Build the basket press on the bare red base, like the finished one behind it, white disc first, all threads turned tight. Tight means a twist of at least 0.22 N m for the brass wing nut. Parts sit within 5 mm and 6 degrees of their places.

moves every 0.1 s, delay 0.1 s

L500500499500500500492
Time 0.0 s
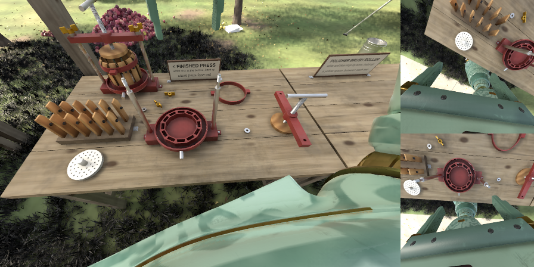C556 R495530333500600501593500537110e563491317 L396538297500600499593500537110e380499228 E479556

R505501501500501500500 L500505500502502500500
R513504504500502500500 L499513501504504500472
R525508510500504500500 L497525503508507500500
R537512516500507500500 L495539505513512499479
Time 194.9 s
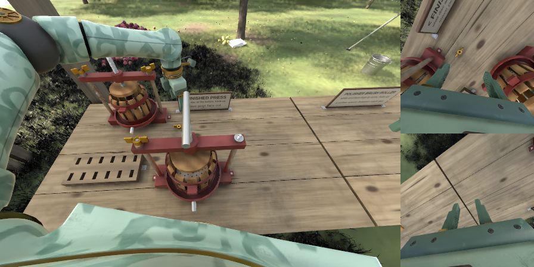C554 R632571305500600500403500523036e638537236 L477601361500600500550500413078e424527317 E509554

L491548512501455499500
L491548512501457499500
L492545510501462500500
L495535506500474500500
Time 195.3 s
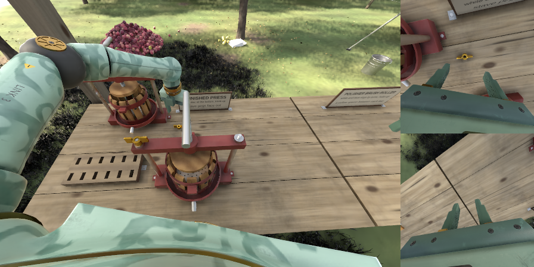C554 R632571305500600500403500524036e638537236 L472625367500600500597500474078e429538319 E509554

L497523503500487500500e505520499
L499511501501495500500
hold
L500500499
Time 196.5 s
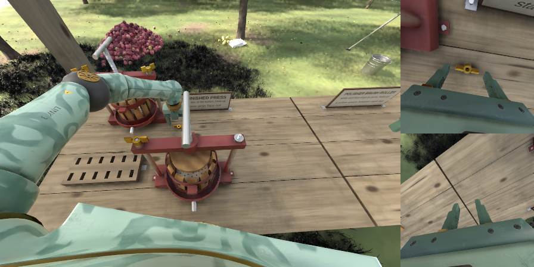C554 R632571305500600500403500523036e638537236 L470646368500600500600500500078e434553318 E509554

L500508500
hold
L500499500
L500499499500499500460
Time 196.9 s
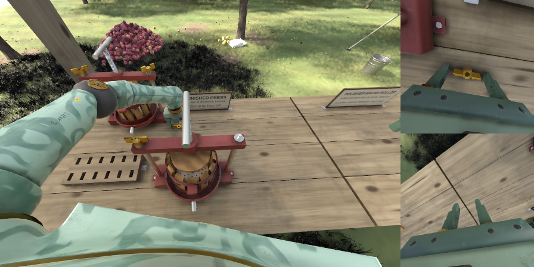C554 R632571305500600500403500523036e638537236 L471651368500600500600500500078e436557317 E509554

L500499500500499500460
L500499500500500500460
L500499500500500500490
L500498499500500500490
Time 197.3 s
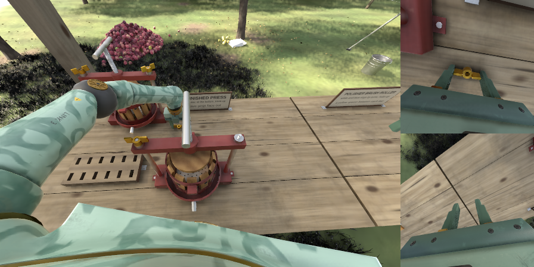C554 R632571305500600500403500524036e638537236 L471651368500600500600500500057e436557317 E509554

L500491499500500500490
L500481499
L506468493e490472504
L513457487e489463504
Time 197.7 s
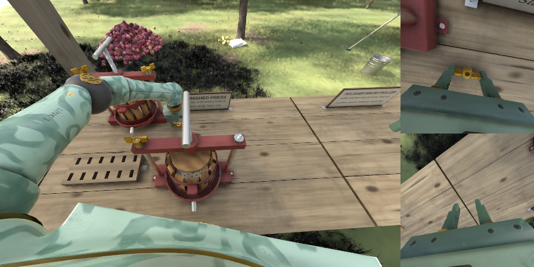C554 R632571305500600500403500523036e638537236 L471645367500600500600500501057e434554318 E509554

L518454481500499500500e491462503
L522457477e497465502
L525458476499499500500
L526459475499498500500
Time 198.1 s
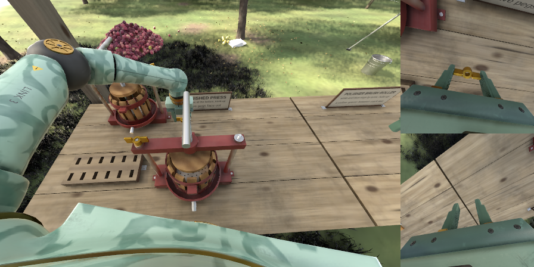C554 R632571305500600500403500524036e638537236 L480626359501600501600499501057e430537319 E509554

L527459474
L527460474499499500500
L527460474499499500500
L527461474499498500500
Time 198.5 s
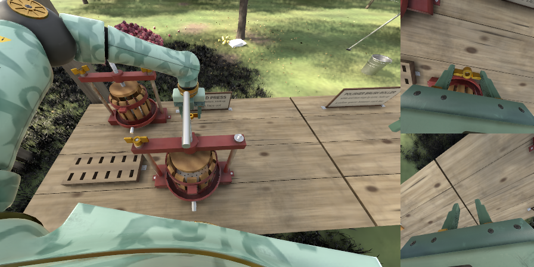C554 R632571305500600500403500523036e638537236 L490610350501600501600499503057e432524318 E509554

L528461473
L528460473499498500500e519470491
L527461473499498500500e518470489
L526462472500497500500e518472488
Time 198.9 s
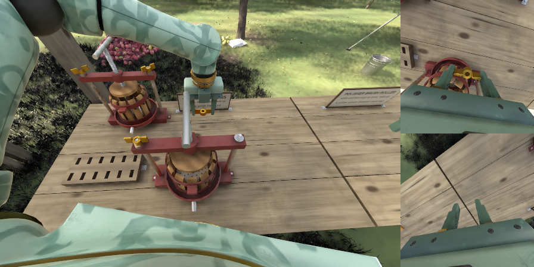C554 R632571305500600500403500524036e638537236 L504590337500600500600500507057e439510315 E509554

L526462471500497500500e519472486
L525463470499496500500
L523465467499494500500
L521469464500492500500
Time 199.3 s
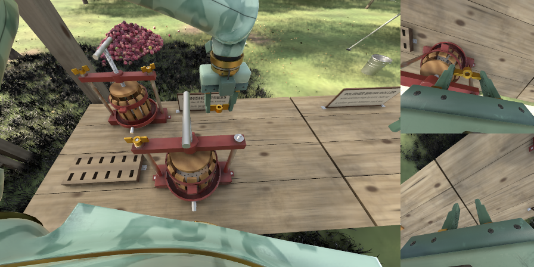C554 R632571305500600500403500523036e638537236 L515574325500600500599500513057e447498308 E509554

L522481460500492500500e516487488
L521495460499494500500e517495493
L513507475499497500500e513500497
L506513489
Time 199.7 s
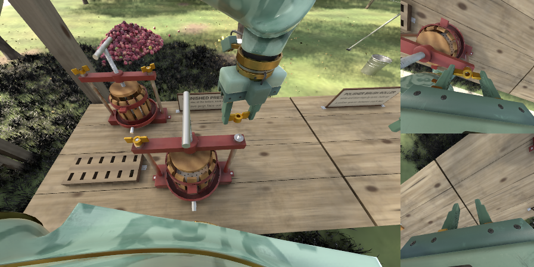C554 R632571305500600500403500524036e638537236 L525568308500600500597500523057e455491303 E509554

L501510497
L500504499
hold
hold
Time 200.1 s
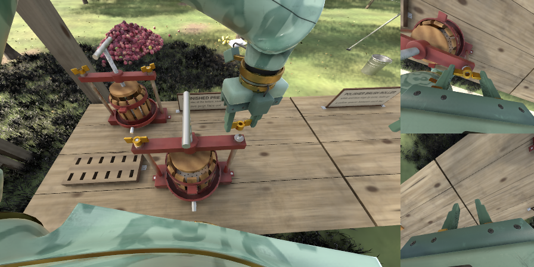C554 R632571305500600500403500523036e638537236 L526571306500600499597500523057e457492303 E509554

hold
L500500498
L500501496
L501502495
L502502495
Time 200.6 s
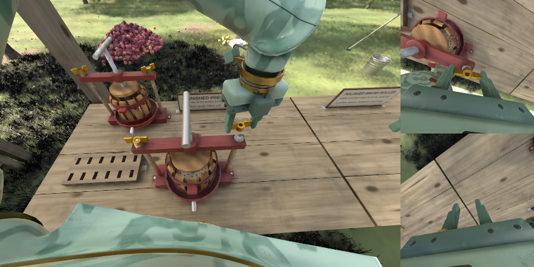C554 R632571305500600500403500524036e638537236 L526572306500600499597500523057e458492303 E509554

L501502495
L501503495
L501504496
L500505498
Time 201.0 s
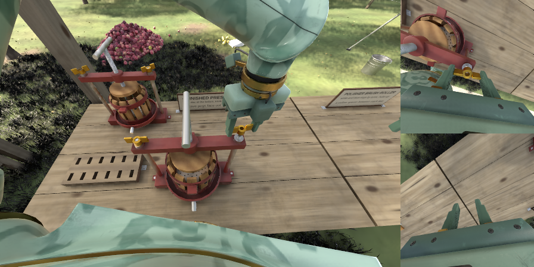C554 R632571305500600500403500524036e638537236 L527573304500600500597500523057e459492302 E509554

L500504499
L500503499
L499503499
L499504500
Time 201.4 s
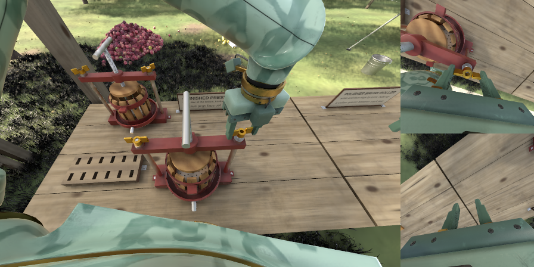C554 R632571305500600500403500523036e638537236 L527575303500600499597500523057e459493303 E509554

L500504500
L500503500
hold
hold
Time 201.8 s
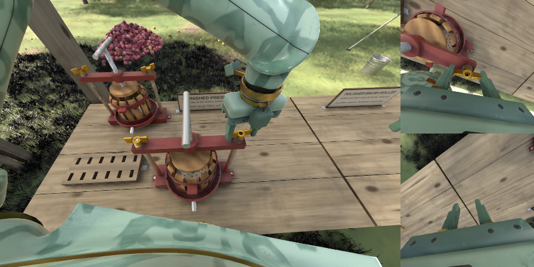C554 R632571305500600500403500523036e638537236 L527577303500600499597500523057e460494303 E509554

hold
L500500500
L500501500
L500503500
hold
hold
hold
L500500500
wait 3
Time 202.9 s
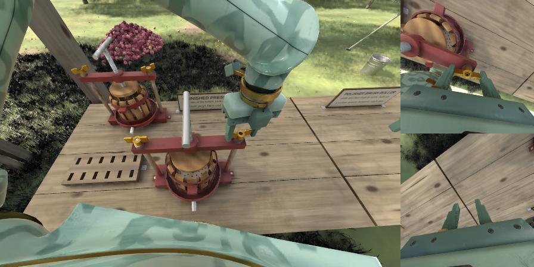C554 R632571305500600500403500524036e638537236 L527577303500600499597500523057e460494304 E509554

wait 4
L500501500500520500500
L500503499500540500500
L500503499500547500500
L500503499500548500500
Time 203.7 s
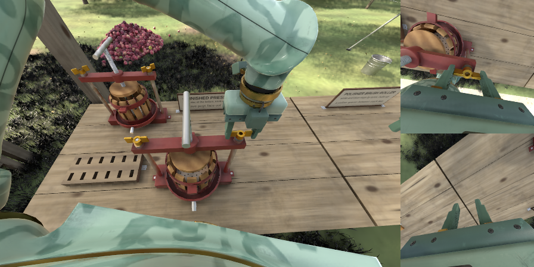C554 R632571305500600500403500523036e638537236 L527577303500600500600500494057e458498306 E509554

L500503499500548500500
L500503499500548500500
L500503499500548500500
L500503499500546500500
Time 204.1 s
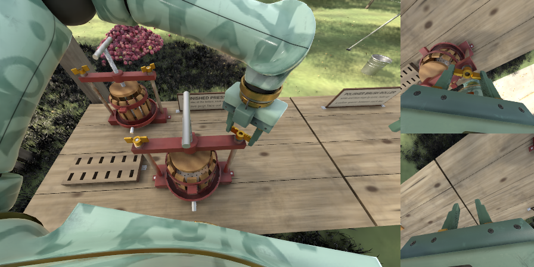C554 R632571305500600500403500523036e638537236 L527577303500600500570500429057e456507312 E509554

L500503499500537500500
L500503499500526500500
L500503499500516500500
L500503499500510500511
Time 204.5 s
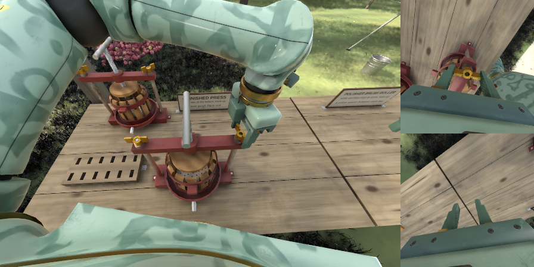C554 R632571305500600500403500524036e638537236 L527577303500600500522500402057e456514315 E509554

hold
L498501499
L491499499
L483499502
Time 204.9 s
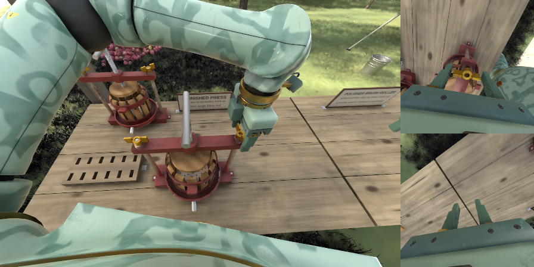C554 R632571305500600500403500524036e638537236 L526578303500600500513500401068e455516315 E509554

L481499509
L484499516
L490499523
L496500527
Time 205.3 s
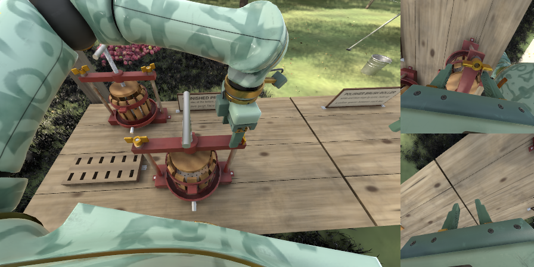C554 R632571305500600500403500523036e638537236 L520578306501600500513500401068e448516316 E509554

L505500526
L513499523
L521499514
L525500504
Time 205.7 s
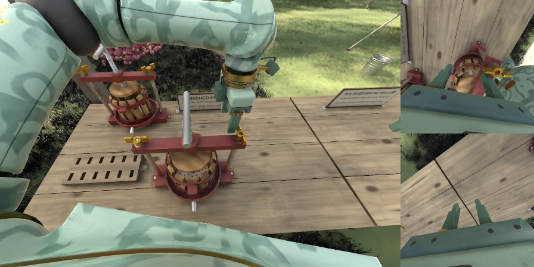C554 R632571305500600500403500524036e638537236 L520578317500600499513499401068e449519317 E509554

L525500493
L521500483
L512500476
L501500473
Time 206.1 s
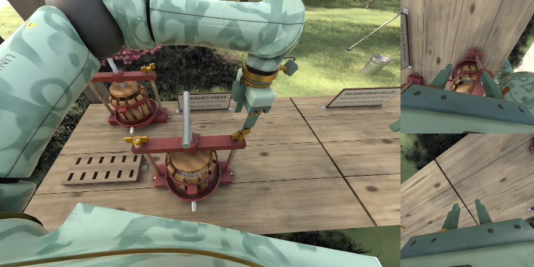C554 R632571305500600500403500523036e638537236 L531578316500600499513499401068e459519315 E509554

L489500476
L480500481
L475500491
L473499503e475503505
